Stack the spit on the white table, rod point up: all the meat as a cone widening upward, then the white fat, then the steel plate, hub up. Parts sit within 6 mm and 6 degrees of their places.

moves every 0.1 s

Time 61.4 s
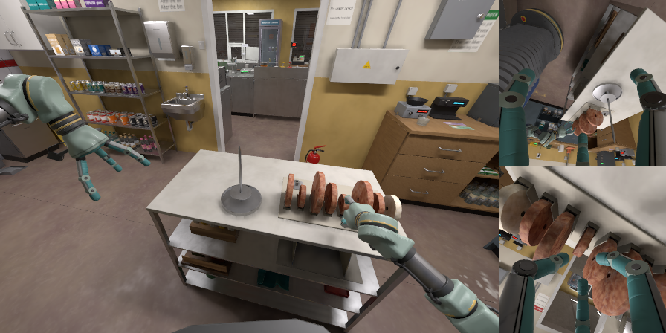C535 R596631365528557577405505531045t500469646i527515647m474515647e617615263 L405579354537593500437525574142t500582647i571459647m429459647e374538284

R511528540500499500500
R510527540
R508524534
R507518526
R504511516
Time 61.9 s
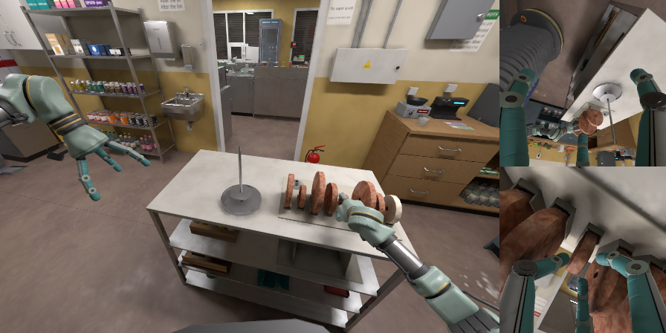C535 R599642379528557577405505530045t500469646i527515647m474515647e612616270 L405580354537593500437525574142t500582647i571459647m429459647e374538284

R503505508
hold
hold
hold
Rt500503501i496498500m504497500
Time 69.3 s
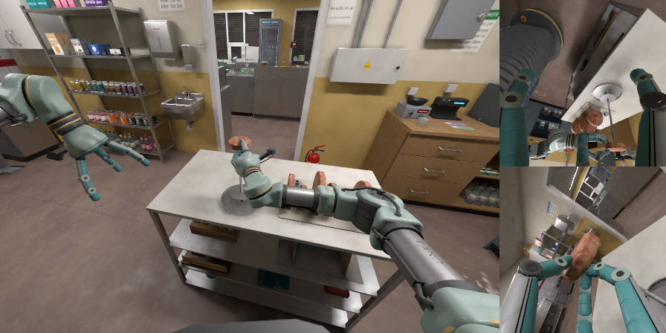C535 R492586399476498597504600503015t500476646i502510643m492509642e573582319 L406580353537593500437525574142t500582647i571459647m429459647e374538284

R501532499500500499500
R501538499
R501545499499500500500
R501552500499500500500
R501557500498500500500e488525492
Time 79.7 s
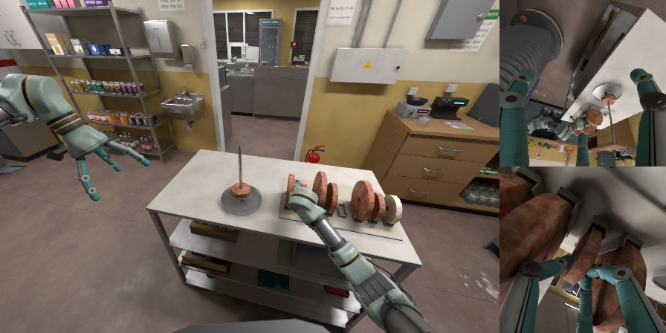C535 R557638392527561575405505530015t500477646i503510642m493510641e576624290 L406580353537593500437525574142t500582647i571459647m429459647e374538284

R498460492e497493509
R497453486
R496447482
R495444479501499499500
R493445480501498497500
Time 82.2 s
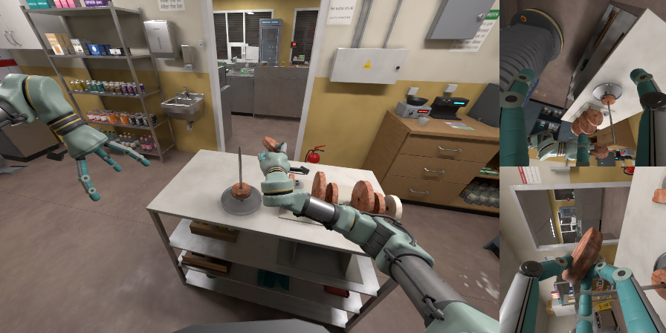C535 R521582390507509599448585496015t500477646i503510642m493510641e580598310 L406580353537593500437525574142t500582647i571459647m429459647e374538284

R475482505508487479500
R472486506507487478500
R468490507508487478500
R464495508507487478500
R459500509508487479500e487475513
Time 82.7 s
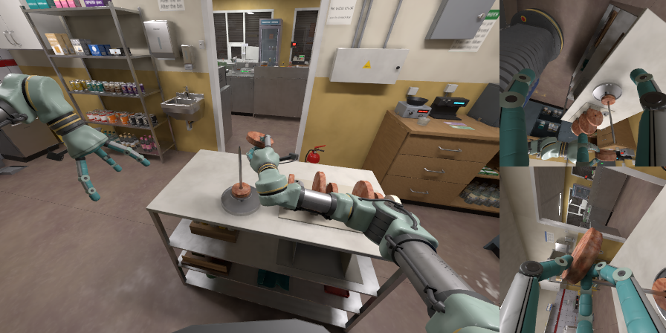C535 R508578394491500600475597497015t500477646i503510642m493510641e581588315 L406580353537593500437525574142t500582647i571459647m429459647e374538284

R456505510507487479500
R453508511508487479500
R460507509506489482500
R474504505504492488500
hold
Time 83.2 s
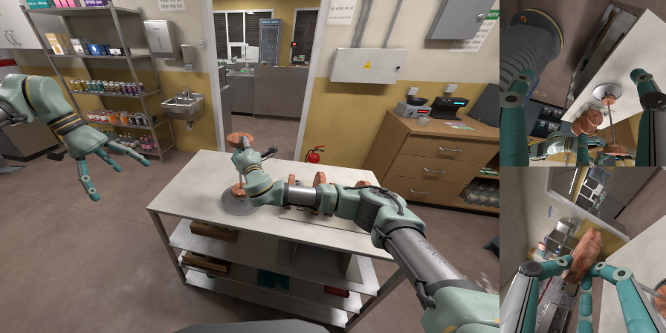C535 R493581398476497597499600503015t500477646i503510642m493510641e574581319 L406580353537593500437525574142t500582647i571459647m429459647e374538283

R498499499501498498500
hold
hold
hold
R501504500501500499500
R502510500502500498500
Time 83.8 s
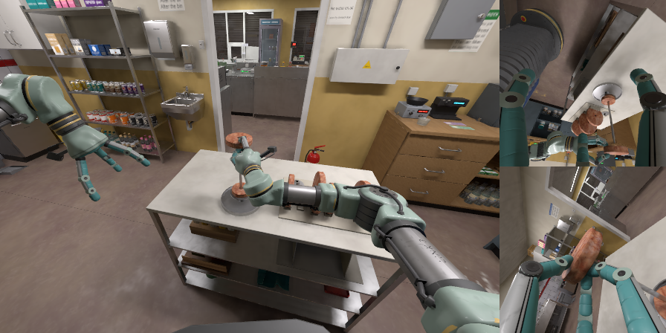C535 R492581398475496597500600504015t500477646i503510642m493510641e574580319 L406580353537593500437525574142t500582647i571459647m429459647e374538283

R502518500
R503522500
R502526499501501499500
R502528499
R501534499
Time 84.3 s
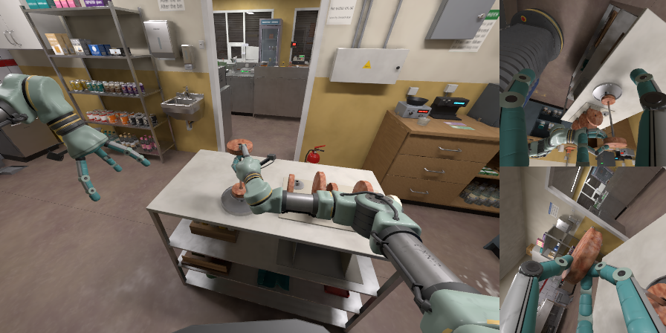C535 R492590398475496597502600505015t500477646i503510642m493510641e573585318 L406580353537593500437525574142t500582647i571459647m429459647e374538283

R501539499499500500500
R500546499e491521494
R501551499498500500500
R501556500498500499500
R501557500498500499500
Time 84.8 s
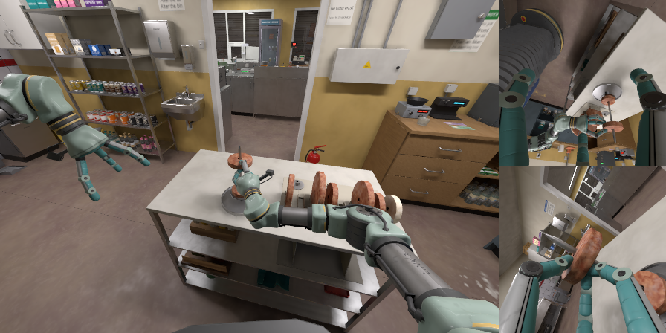C535 R492608399476498597502600503015t500477646i503510642m493510641e570594315 L406580353537593500437525574142t500582647i571459647m429459647e374538283

R500557500498500499500
R501555499498500500500
R501547499497500500500
R501540499497500499500
R501530499497500499500e487508497
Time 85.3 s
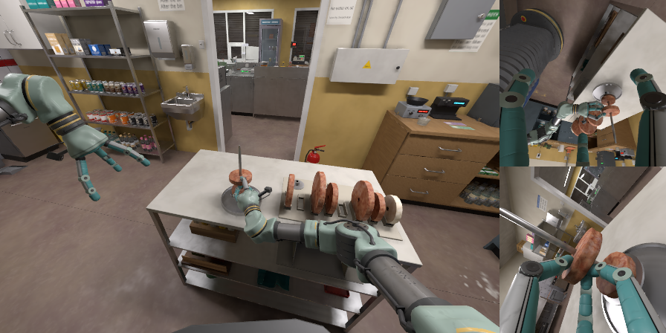C535 R492629399475501597503600500015t500477646i503510642m493510641e565603311 L406580353537593500437525574142t500582647i571459647m429459647e374538283

R501523499497500499500
R501513500
hold
Rt500534480
hold
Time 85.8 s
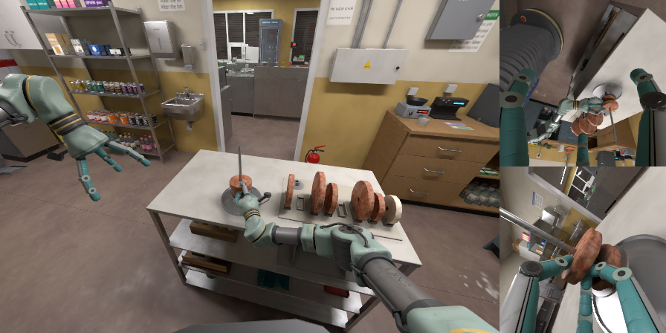C535 R492636399475504597504600497015t500477646i503510642m493510641e563605311 L406580353537593500437525574142t500582647i571459647m429459647e374538284

hold
hold
R501498500t500526486i478483480m520484483
Rt500509497i492493495m507494496
R501498499t500499500i501500500m499500500
Rt500498500i502501500m498501500
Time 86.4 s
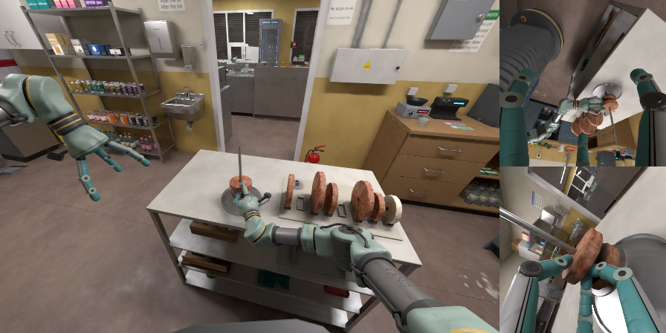C535 R492636399475504597504600497018t500475647i504512643m492511642e563605311 L406580353537593500437525574142t500582647i571459647m429459647e374538284

R501497499t500497500i503501500m498501500
R502498498499500500500t500496500i503501500m497502500
R503498495493500499500t500492500i517506502m488504503
R504499491488500497500t500494500i522508503m483505504
R505500487485500496500t500498500i524508503m481505505
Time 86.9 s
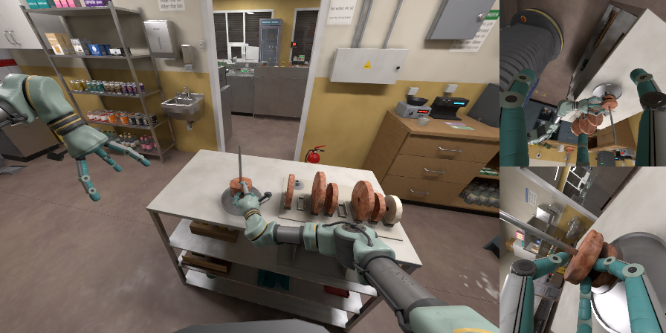C535 R493636398476511596506599490041t500467646i520517645m480516645e565603311 L406580353537593500437525574142t500582647i571459647m429459647e374538284

R504502483486500496500i520504502m484503503
R505502480490500497500i515501501m487501502
R506500477i510498501
R508496472i497497500m499498500
R510495468i491497500m506498499
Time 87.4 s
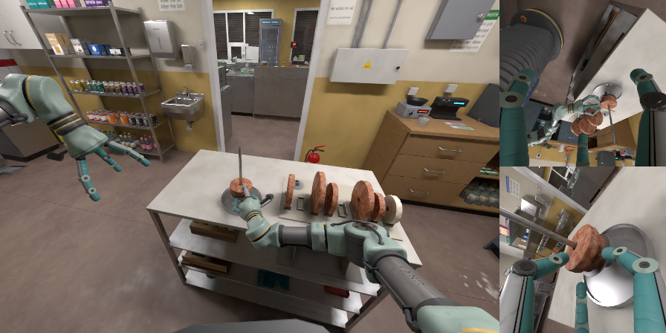C535 R495637390476522595509597479057t500469647i536518647m465517647e571602311 L406580353537593500437525574142t500582647i571459647m429459647e374538284

R508494474i490497500m508498499
R506495483i493498500
hold
hold
R501499499
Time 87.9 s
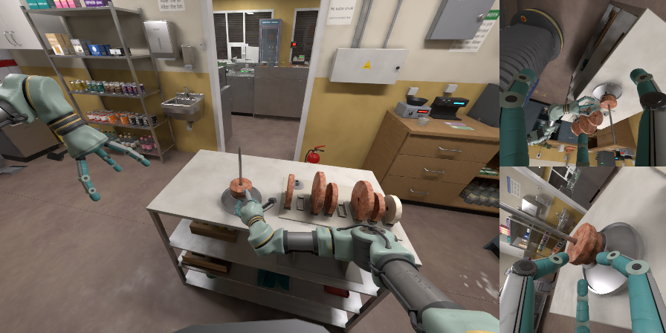C535 R496636385476522595509597479047t500469647i527515646m472516646e575603309 L406580353537593500437525574142t500582647i571459647m429459647e374538284

hold
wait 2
R520494494499505507500
R538489490497510513500e526505489
R555485487496514518500
R561483485495516521500
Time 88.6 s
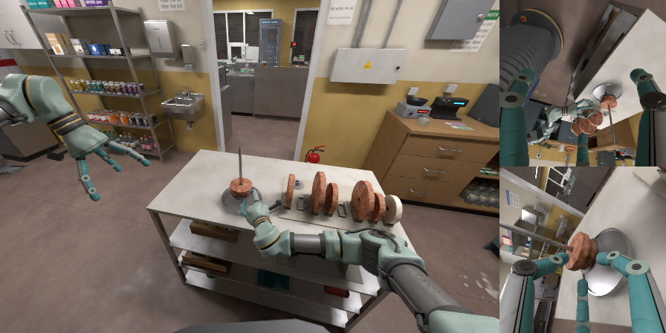C535 R504634382481523596498597477047t500469647i527515646m473516646e581604306 L406580353537593500437525574142t500582647i571459647m429459647e374538284

R564483485496517521500
R564483485495517521500
R564483485496517521500
R563483486496517521500e537500475
R564484485496517521500
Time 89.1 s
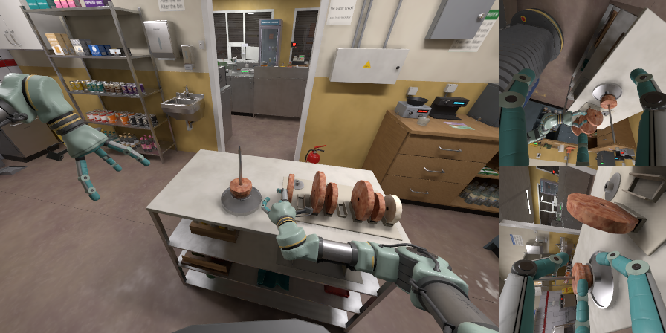C535 R528628377496525597466591475047t500469647i527515646m473516646e597607296 L405579353537593500437525574142t500582647i571459647m429459647e374538284

R564485486496517521500
R564486485495517521500
R564487485495517521500
R564488485495517521500
R564490485495517521500e534486474
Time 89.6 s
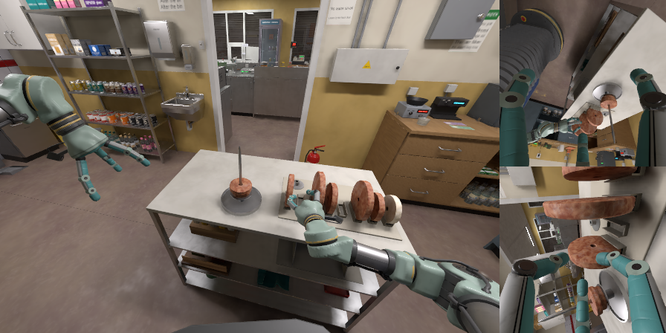C535 R553623372509532594437575481047t500469647i527515646m473516646e610605285 L405580354537593500437525574142t500582647i571459647m429459647e374538284

R564492485495517521500e534482474
R565493485496517521500e534479473
R565494485495517521500e533477472
R565495485496517521500e532474471
R565496485495517521500
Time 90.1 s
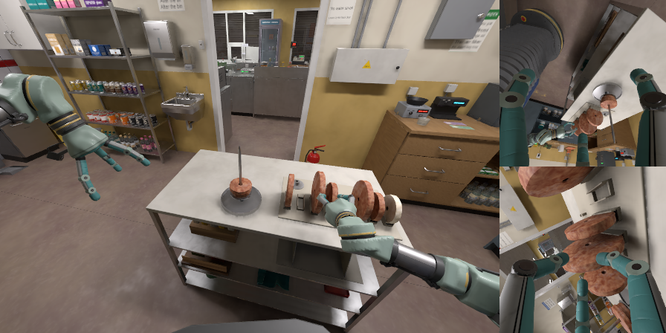C535 R578621366520542589416553493047t500469647i527515646m473516646e624597274 L405579354537593500437525574142t500582647i571459647m429459647e374538284

R565498485495517521500
R566499485495517521500
R566499486495517521500
R566499485495517521500
R565499485495517521500
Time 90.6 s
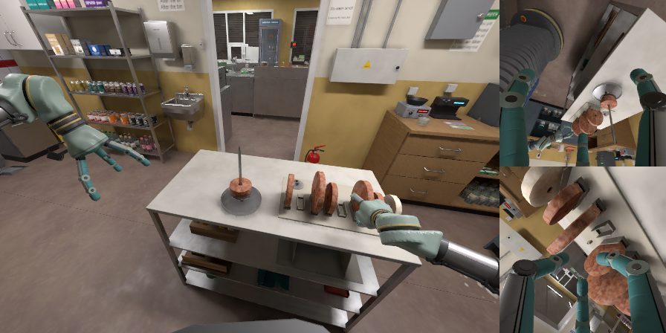C535 R603621360525554581405528511047t500469647i527515646m473516646e635584261 L405579354537593500437525574142t500582647i571459647m429459647e373538284

R565499485495517521500
R562499486495516520500
R546498490497512515500
R527498493
hold
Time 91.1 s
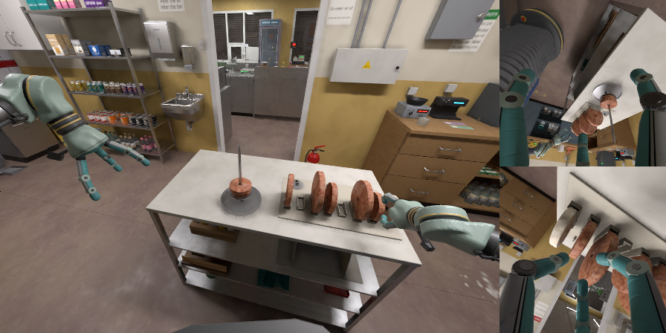C535 R624622356526564573404506528047t500469647i527515646m473516646e641570252 L405579354537593500437525574142t500582647i571459647m429459647e373538284

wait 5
R499499499
hold
hold
R499499499
hold
hold
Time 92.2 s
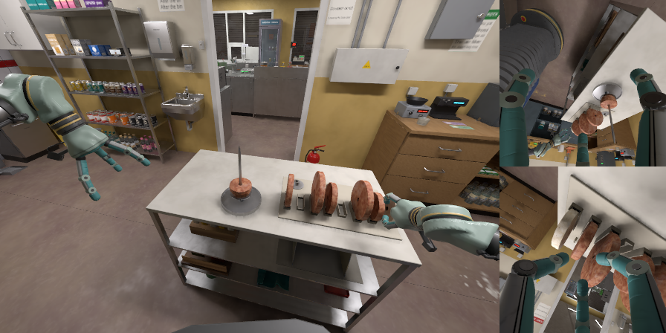C535 R624622356526564572404506529047t500469647i527515646m473516646e641570251 L405579354537593500437525574142t500582647i571459647m429459647e373538284

R502506507
R504514517500501500500
R507523528
R507529534
R508531537
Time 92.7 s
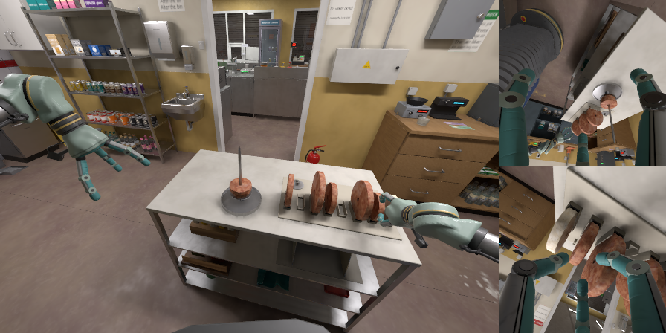C535 R626628363526564572405505530047t500469647i527515646m473516646e639577256 L405579354537593500437525574142t500582647i571459647m429459647e373538284

R508531536
R507526530
R505520523
R503512514
R501505507
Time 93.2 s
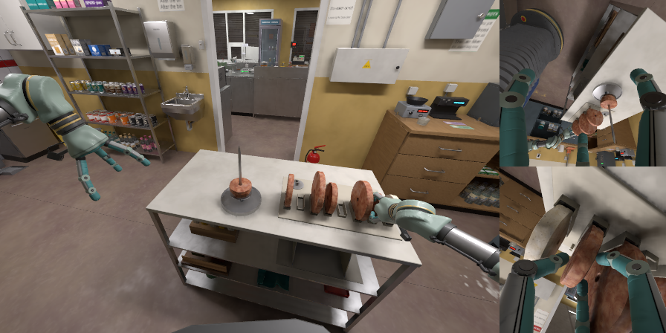C535 R629638374526564572405505530047t500469647i527515646m473515646e633587264 L405579354537593500437525574142t500582647i571459647m429459647e373538284

hold
Rm501500500
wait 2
Rt500505500i496498500m504498500
hold
Rt500505500i496498500m504498500
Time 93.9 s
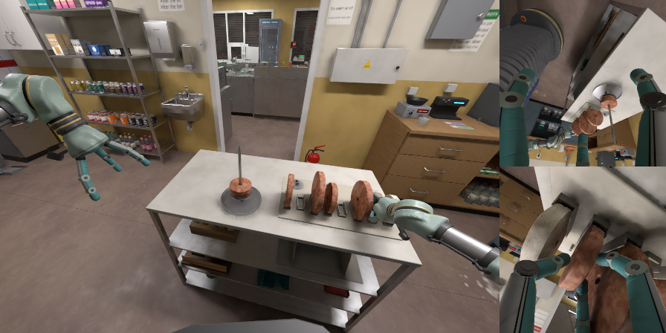C535 R629639375526564572405505530040t500472647i525514646m475514646e632588265 L405579354537593500437525574142t500582647i571459647m429459647e373538284

Rt500505500i496498500m504498500
Rt500505500i496498500m504498500
Rt500499500i496498500m504498500
Rt500499500i496497500m499500500
Ri496497500m499500500
Ri496497500
Ri495496500
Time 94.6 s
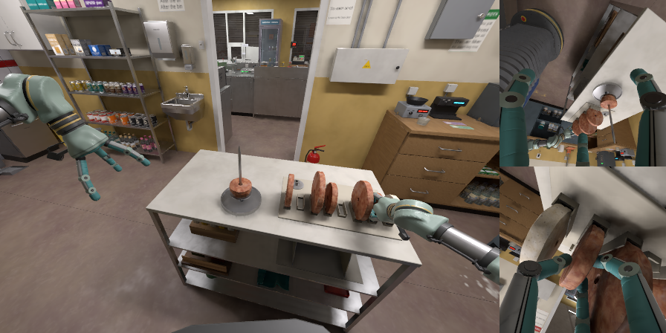C535 R629639375526564572405505530033t500473647i518511647m478512647e632588265 L405579354537593500437525574142t500582647i571459647m429459647e373538284

Ri495496500
Ri494496499
Ri494496499
Ri494495499
Ri494495499
Ri494495499
Ri493494498
Ri493494498
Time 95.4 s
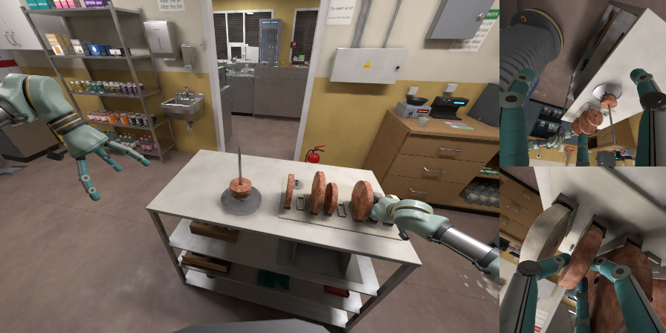C535 R629639375526564572405505530029t500472648i510508649m478512647e632588265 L405579354537593500437525574142t500582647i571459647m429459647e373538284

Ri493493498
Rt500516494i482487488m516491493
Rt500528486i469480472m531483480
Rt500537478i463475457m538478468
R499493499i470475464m527482476
